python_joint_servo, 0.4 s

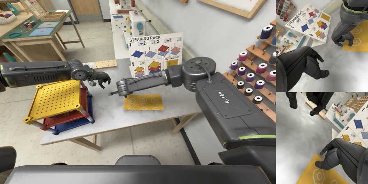R joints 88 4 -113 91 47 -69 100, 513 80 41, -1 0 -100, 100 6 -1, 13, tips 13 21 105, 12 57 106, 5 36 62, -8 34 55, -18 33 50. L joints 106 55 -125 107 80 -31 19, 535 199 108, 0 0 -100, -79 61 0, 17, tips 13 -18 104, 13 -60 105, 6 -36 63, -8 -34 56, -18 -33 50. Torso joints 697. Base. Head 0 52. Camera 129 2 560, 61 0 -79, 0 -100 0
right.servo_j([1.531, 0.073, -1.966, 1.593, 0.823, -1.203, 1.753])
right.gripper.move(0.013)
right.move_thumb(0.013, 0.021, 0.105)
right.move_index(0.012, 0.057, 0.106)
right.move_middle(0.005, 0.036, 0.062)
right.move_ring(-0.008, 0.034, 0.055)
right.move_little(-0.018, 0.033, 0.050)
left.servo_j([1.858, 0.965, -2.173, 1.868, 1.401, -0.547, 0.339])
left.gripper.move(0.017)
left.move_thumb(0.013, -0.018, 0.104)
left.move_index(0.013, -0.060, 0.105)
left.move_middle(0.006, -0.036, 0.063)
left.move_ring(-0.008, -0.034, 0.056)
left.move_little(-0.018, -0.033, 0.050)
torso.move(0.697)
base.move(0.000, 0.000, 0.000)
head.move(-0.001, 0.908)

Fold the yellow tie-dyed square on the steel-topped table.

right.servo_j([1.511, 0.062, -1.977, 1.577, 0.799, -1.209, 1.777])
right.move_middle(0.005, 0.036, 0.063)
right.move_ring(-0.008, 0.034, 0.056)
left.gripper.move(0.018)
left.move_thumb(0.013, -0.019, 0.104)
left.move_index(0.012, -0.060, 0.105)
left.move_little(-0.017, -0.033, 0.049)
base.move(0.000, 0.000, 0.001)
head.move(0.000, 0.908)
